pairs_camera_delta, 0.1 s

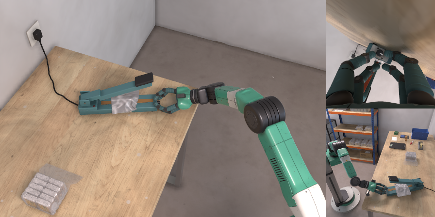R -20 -28 1509, -91 13 39, 6 98 -19, 18, tips 18 -18 145, 18 16 146, -18 10 145, -18 -9 146. Camera 1214, 2 -61 -79

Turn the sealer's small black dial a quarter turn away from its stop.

position x=+0 y=+0 z=+1 rotation rx=+0.3 ry=-0.2 rz=-0.1 grip=-4 thumb thumb_x=+1 thumb_y=+2 thumb_z=+1 index index_x=+0 index_y=-3 index_z=+1 middle middle_x=+0 middle_y=-2 middle_z=+1 ring ring_x=+0 ring_y=+4 ring_z=+0
